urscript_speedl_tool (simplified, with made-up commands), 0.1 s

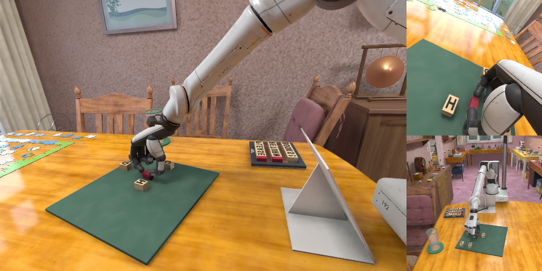R -206 350 586, -8 99 -15, -85 1 53, 14, tips 24 41 155, 24 91 157, 9 62 105, -14 57 93, -30 56 84. Base. Camera 376, -1 35 94, 100 4 0

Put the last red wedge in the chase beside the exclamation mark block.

speedl(in_tool([0.012, -0.001, -0.069, 0.00, 0.00, 0.00]), a=5)
rq_move(255)
set_thumb([0.009, 0.046, -0.022])
set_index([0.011, -0.044, -0.021])
set_middle([0.000, -0.001, -0.012])
set_ring([0.000, 0.000, 0.000])
set_little([0.000, 0.000, 0.000])
set_base([0.000, 0.000, 0.00])
